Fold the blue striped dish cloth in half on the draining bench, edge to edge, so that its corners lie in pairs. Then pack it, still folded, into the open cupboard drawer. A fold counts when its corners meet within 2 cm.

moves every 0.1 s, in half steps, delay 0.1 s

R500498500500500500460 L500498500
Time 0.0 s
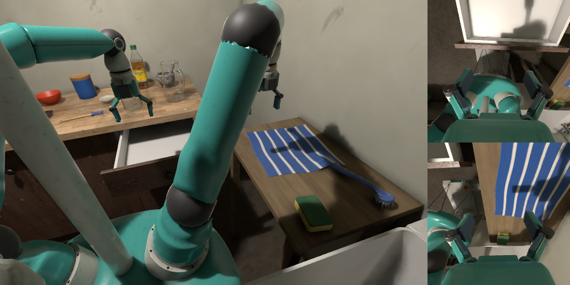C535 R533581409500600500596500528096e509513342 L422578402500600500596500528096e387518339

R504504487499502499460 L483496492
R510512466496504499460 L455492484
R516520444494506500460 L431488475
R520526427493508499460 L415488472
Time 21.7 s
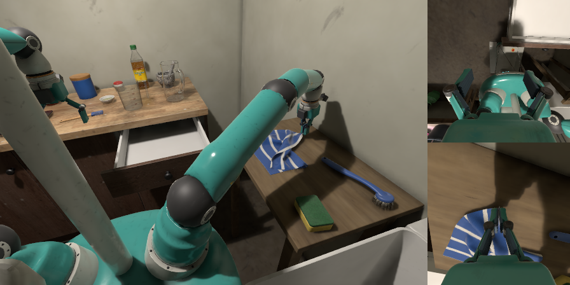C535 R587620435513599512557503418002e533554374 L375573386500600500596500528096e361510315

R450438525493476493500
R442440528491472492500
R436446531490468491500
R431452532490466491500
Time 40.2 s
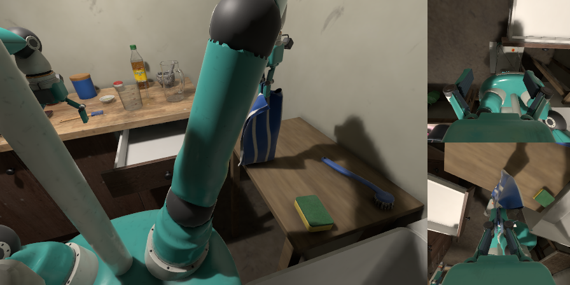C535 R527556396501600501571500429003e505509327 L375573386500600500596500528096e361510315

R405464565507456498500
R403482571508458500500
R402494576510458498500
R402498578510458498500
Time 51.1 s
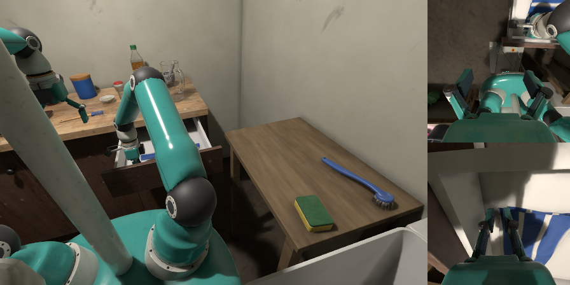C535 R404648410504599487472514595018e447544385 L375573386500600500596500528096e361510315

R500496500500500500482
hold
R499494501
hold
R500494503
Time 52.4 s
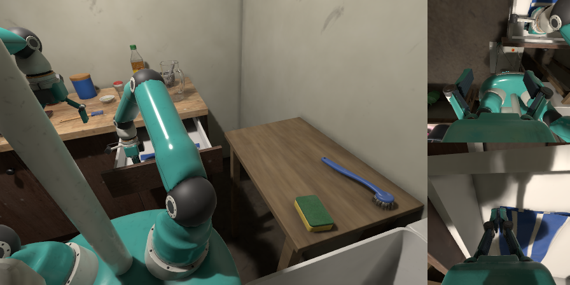C535 R403647413504599487472514595002e446546386 L375573386500600500596500528096e361510315

hold
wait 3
R499498504500500500514
R498498509
R498498509
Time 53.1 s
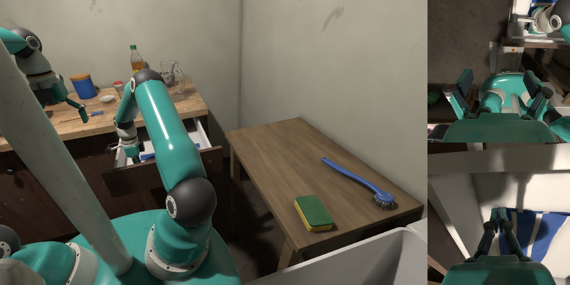C535 R403648413504599487472514595002e446546386 L375573386500600500596500528096e361510315

R497496506
R499494504
R500490503
R499466501
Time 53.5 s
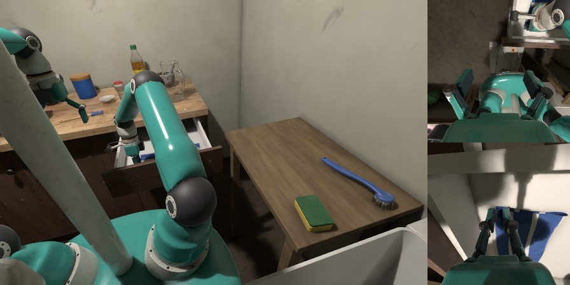C535 R402647415504599487472514595016e446547387 L375573386500600500596500528096e361510315

R499438501
R500420503
R505412507501504499500
R516410512503510497500
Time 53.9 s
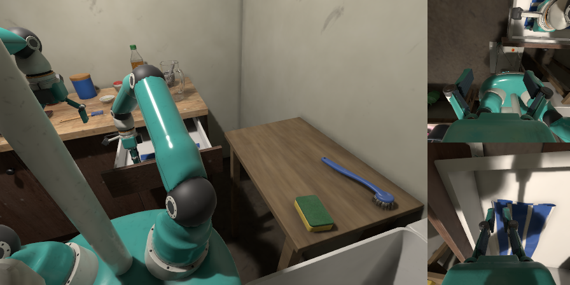C535 R402636416504599487472514595016e448541384 L375573386500600500596500528096e361510315

R531410517506518497500
R548418525507530495500
R564426531510540492500
R574432535512544492500
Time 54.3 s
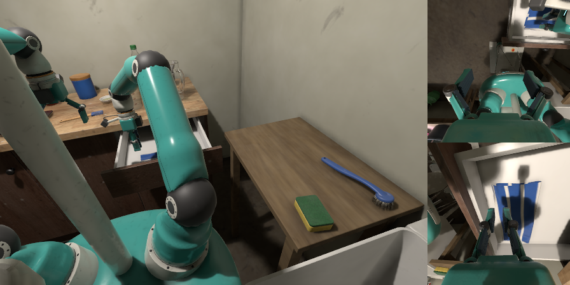C535 R408617420504599490486510599016e455533380 L375573386500600500596500528096e361510315

R574436535512544492500
R561448528510536492500
R543464521505526494500
R522480512503514497500
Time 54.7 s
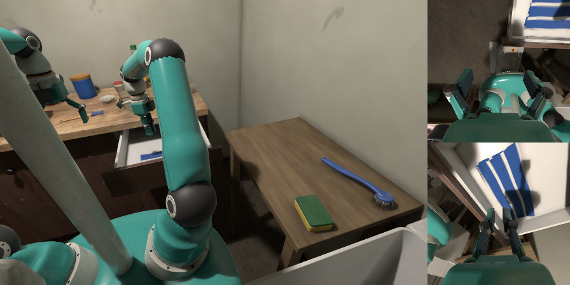C535 R423604427507600497518502598016e464527377 L375573386500600500596500528096e361510315

R507492504
R501498499501500499500
hold
hold
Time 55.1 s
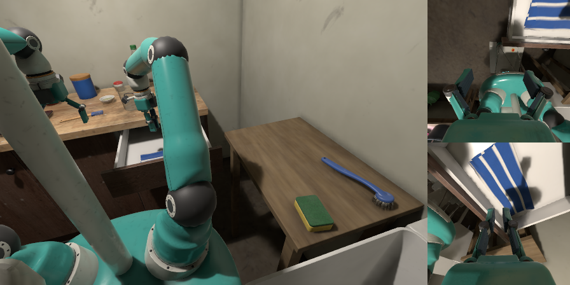C535 R426602429508600498524500597016e466526376 L375573386500600500596500528096e361510315

R501482493500500500540
R503468484500500500540
R505462480500500500540
R505466483500500500540
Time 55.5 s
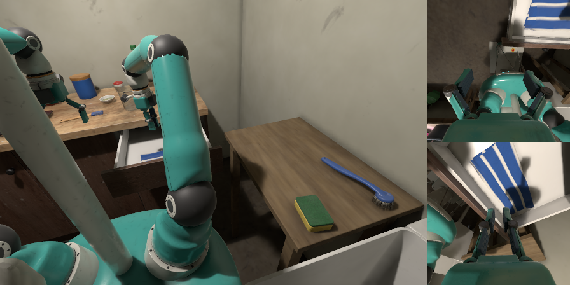C535 R427599427508600498524500597016e467525375 L375573386500600500596500528096e361510315

R502478491500500500540
R501492496500500500535
hold
hold
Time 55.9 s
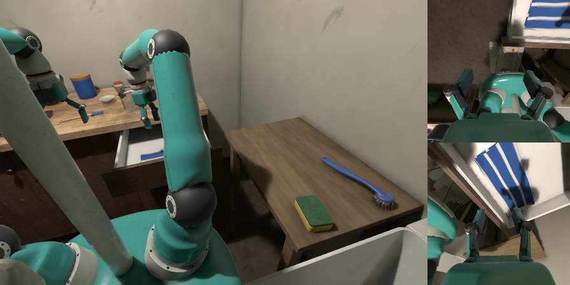C535 R427595425508600498524500597063e468522372 L375573386500600500596500528096e361510315

hold
hold
hold
hold
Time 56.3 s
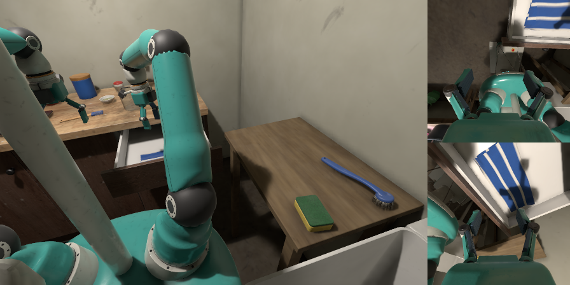C535 R427595425508600498524500597070e468522372 L375573386500600500596500528096e361510315

hold
hold
hold
hold
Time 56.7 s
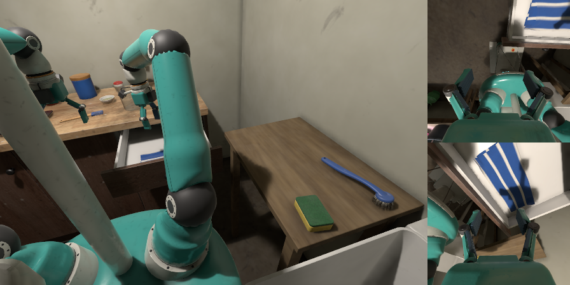C535 R427595425508600498524500597070e468522372 L375573386500600500596500528096e361510315

done
